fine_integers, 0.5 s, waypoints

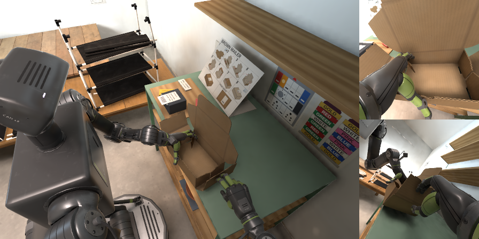R 467 -174 899, 1 80 -60, 2 60 80, 41, tips 15 16 124, 23 71 125, 6 74 124, -9 41 66, -22 39 60. L 429 48 841, 29 -40 -87, -84 -53 -4, 96, tips 13 36 106, 21 -129 108, 2 -137 105, -16 -131 105, -30 -124 84. Base. Camera 206 -403 1611, 26 62 -74, 92 -39 -1
46692,-17391,89925,356,28089,14012,4115,1500,1646,12430,2310,7124,12481,561,7398,12411,-949,4051,6584,-2151,3902,5950,42914,4782,84104,24842,-13847,6868,9600,1261,3610,10621,2085,-12887,10771,188,-13747,10465,-1591,-13054,10464,-3049,-12448,8411,0,0,0

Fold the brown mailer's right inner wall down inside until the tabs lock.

46169,-11487,87603,-2112,30315,9807,4707,1490,1683,12465,2365,7749,12577,661,7848,12563,-953,4064,6549,-2105,3886,5832,42937,4301,83808,24646,-13847,6891,9600,1462,3415,10764,2062,-12935,10744,-98,-12901,10837,-898,-12468,10809,-3032,-12484,8345,10,16,13
